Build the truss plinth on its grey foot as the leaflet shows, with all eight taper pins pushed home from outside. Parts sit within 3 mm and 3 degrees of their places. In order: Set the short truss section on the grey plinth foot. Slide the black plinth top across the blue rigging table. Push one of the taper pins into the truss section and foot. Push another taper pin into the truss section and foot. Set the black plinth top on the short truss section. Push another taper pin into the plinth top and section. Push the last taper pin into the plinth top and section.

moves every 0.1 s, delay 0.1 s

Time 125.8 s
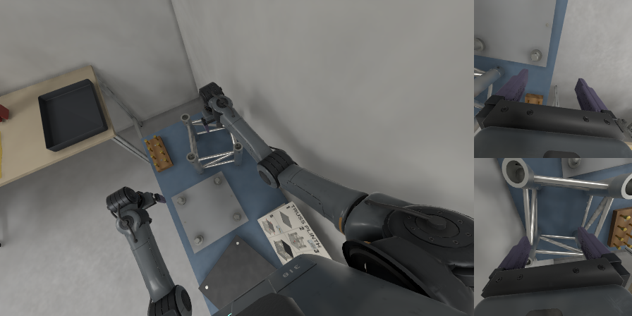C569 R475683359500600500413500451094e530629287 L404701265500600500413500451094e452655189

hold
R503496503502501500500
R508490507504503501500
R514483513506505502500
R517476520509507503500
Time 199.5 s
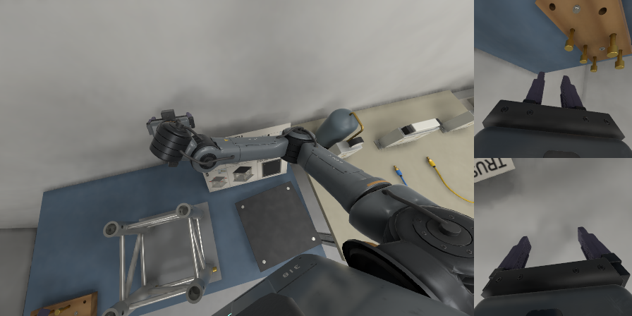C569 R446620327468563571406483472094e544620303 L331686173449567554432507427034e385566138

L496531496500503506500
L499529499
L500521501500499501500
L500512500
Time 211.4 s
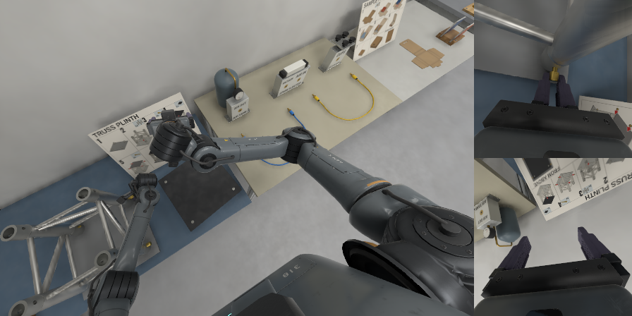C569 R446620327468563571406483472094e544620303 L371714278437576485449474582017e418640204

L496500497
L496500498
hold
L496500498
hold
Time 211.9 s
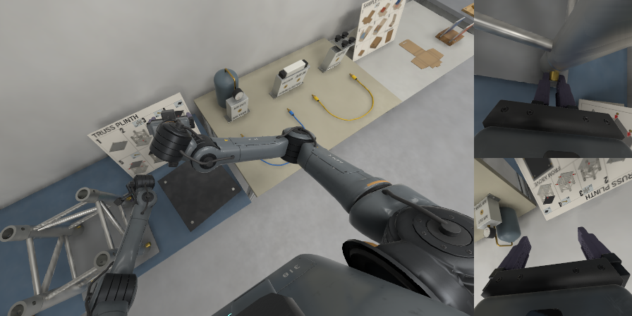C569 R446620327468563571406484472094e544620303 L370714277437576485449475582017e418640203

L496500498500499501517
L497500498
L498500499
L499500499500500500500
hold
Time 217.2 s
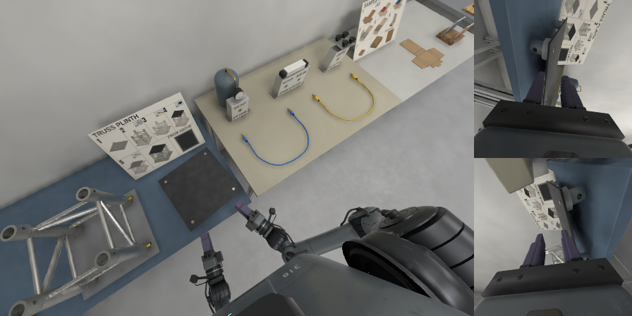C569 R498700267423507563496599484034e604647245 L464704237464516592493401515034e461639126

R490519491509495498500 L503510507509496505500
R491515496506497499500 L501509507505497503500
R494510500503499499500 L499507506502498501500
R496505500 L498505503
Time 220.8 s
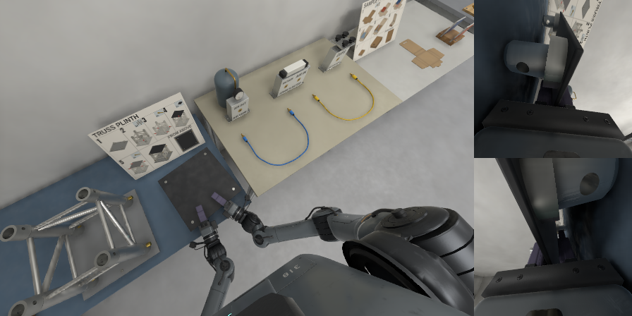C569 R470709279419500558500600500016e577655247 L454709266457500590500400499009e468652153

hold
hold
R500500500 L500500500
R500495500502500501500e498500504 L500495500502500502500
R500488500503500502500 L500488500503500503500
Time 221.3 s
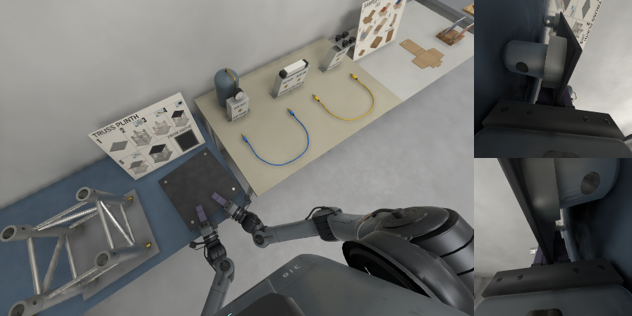C569 R470709279419500558500600500010e578655247 L454709266457500590500400500009e468652153

R499480500504500503500 L500480501505500503500
R498475502506500504500 L499476502506500504500
R498471502505500504500 L498471502
R498465502 L499465502504500503500
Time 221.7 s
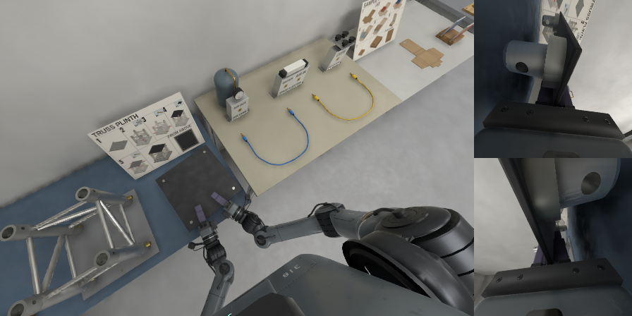C569 R470702279419498558499600502010e580654250 L454702266457498590502400498009e466651150

R499458501 L499459502
R499452501 L499453502
R498448502 L499448502
R497445502e511492517 L498446502
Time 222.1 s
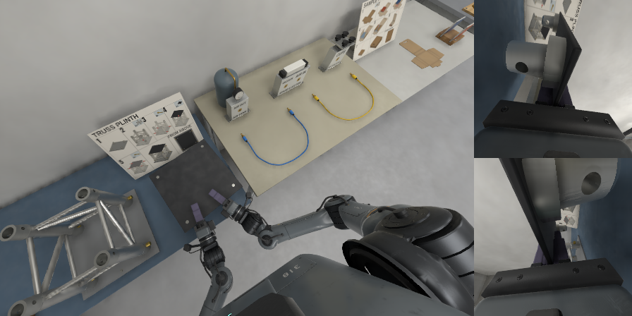C569 R471684279419498558499600502010e588651256 L454684266458498591502400499010e461648142

R497444503e508493517 L498445503
R496444504e506494514 L497445504
R495445505e503495512 L496445506
R494446507e500495512 L495446507
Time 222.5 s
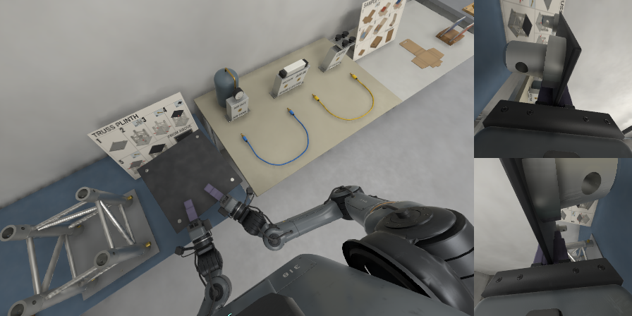C569 R470661280419498558499600502010e594648263 L454661267457498590502400499010e456645137

R493450509e497496512 L494450510
R491455511 L493456511
R490462513 L491463513
R489469514 L490470515
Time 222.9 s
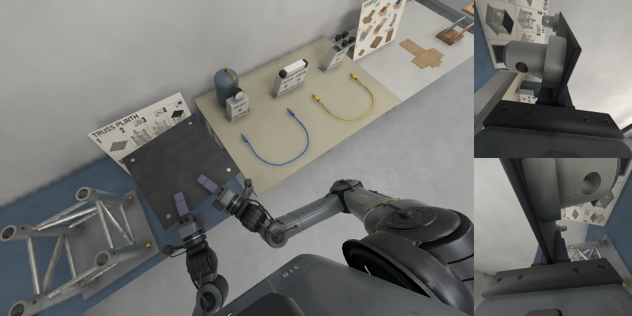C569 R467641284419498558499600502010e593646268 L451641270457498590502400498010e454646138

R489477515 L490478515
R489484514 L490485515
R491490512 L492491512
R493494508 L494495509
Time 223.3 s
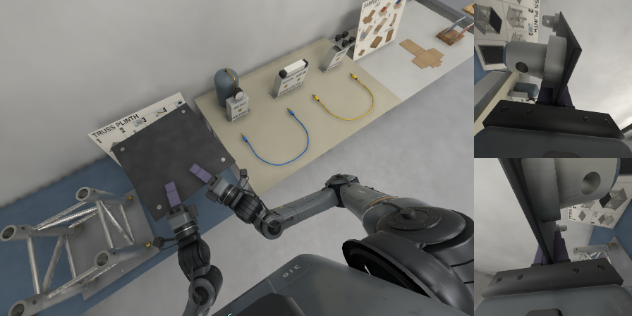C569 R463634290419497558498600503010e589645273 L446634277457497590502400498009e453649144

R496496504 L497497505
hold
hold
L500497501
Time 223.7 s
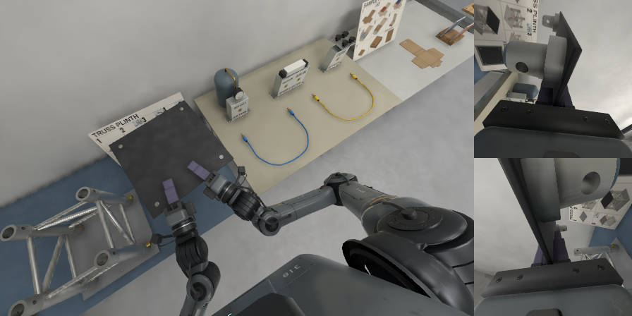C569 R462633291419497558498600503010e588645274 L445633278457497590502400497009e452649146

R499493501e499495503 L500493501e497496501
R499486501e499487503 L500486501e497488501
R498478501e499481501 L499478502e497481501
R498472501e499479500 L499473502e498479501
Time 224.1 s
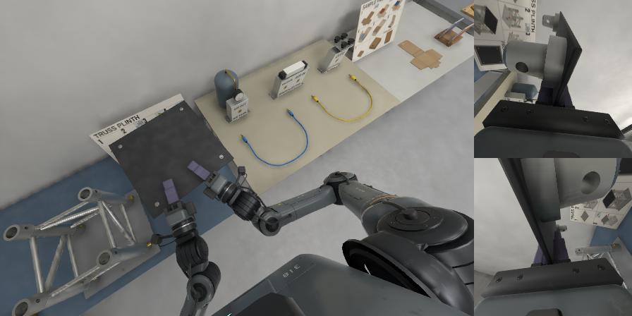C569 R462633291419497558498600502010e588646275 L446633278457497590502400498009e452651146

R499471501e499479500 L499471501e499480501
R499474501e500480500 L500475501e498480501
R499478501e500480500 L500478501e497480500
R499478501e500480501 L500478501e497480500
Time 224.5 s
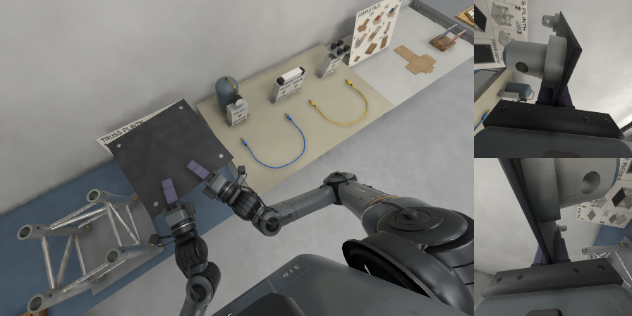C569 R462631291419497558498600503010e588646275 L445631278457497590502400497009e452651146

R499478501e500480501 L500479501e497480500
R499479501e500480500 L499480502e497480500
R499484501e501480499 L499485502e496479499
L499492501
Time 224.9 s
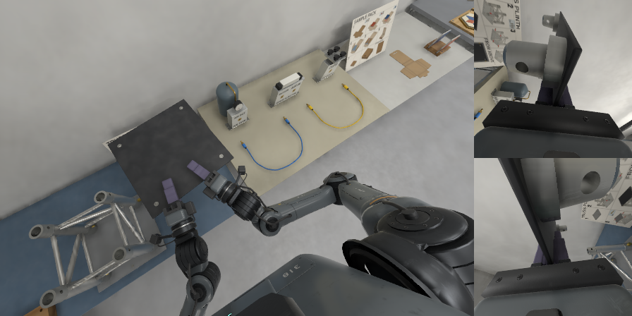C569 R462632291419497558498600503010e588646275 L445632278457497590502400497009e452651146

hold
hold
hold
hold
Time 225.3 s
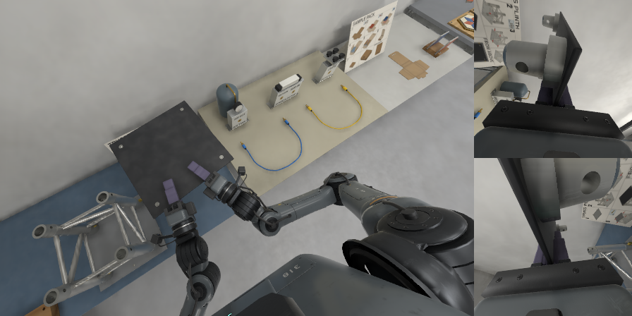C569 R462633291419497558498600502010e588645274 L445633278457497590502400498009e452649146

hold
B502500504
B505499511
B508498518
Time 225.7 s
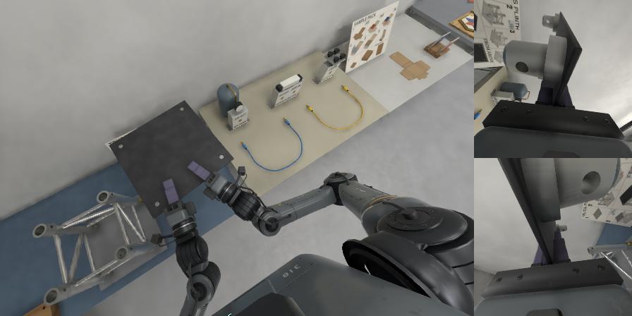C569 R462633291419497558498600502010e588645274 L446633278457497590502400498009e452649146

B511497525
B514497532
R498496501504500502500 B518496539
B521496545
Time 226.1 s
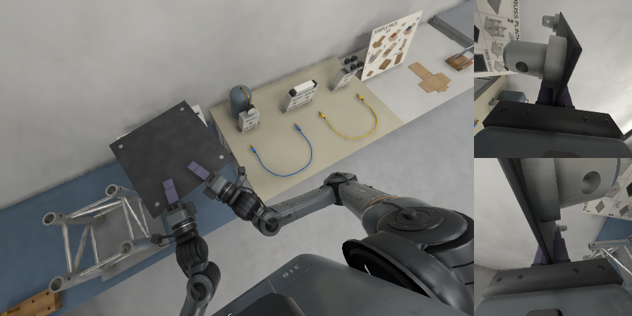C569 R462633291419497558498600503010e589645272 L446633278457497590502400498009e451649146

B523496551
B525495557
R499497501 B527494562
B529494567
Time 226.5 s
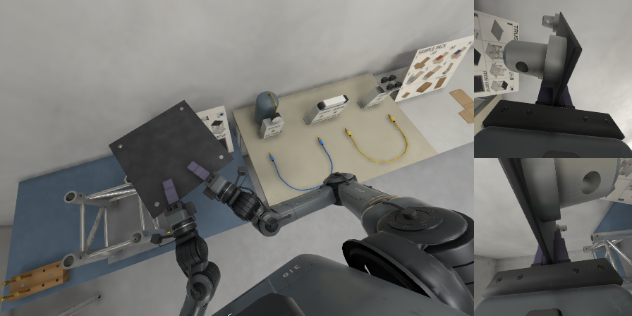C569 R462633291419496558498600503010e590645271 L445633278457496590502400497009e451649146

B532495570
R498496501504500503500 L499497501 B533495574
B534494577
R499497501504500502500 B535493579
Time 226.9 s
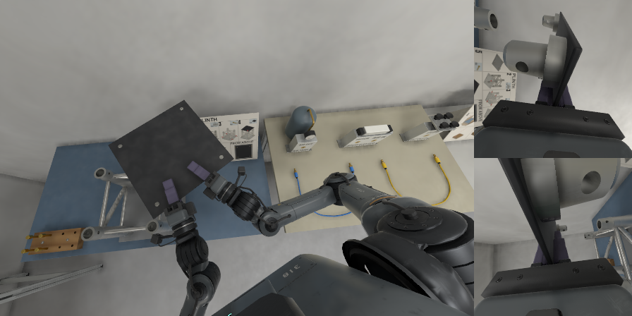C569 R462633291419496558497600504010e591645270 L445633278457496590503400497009e451649146

R500497501504500502500 B536493580
R499496501505500502500 B536494580
B536494581
B536494580
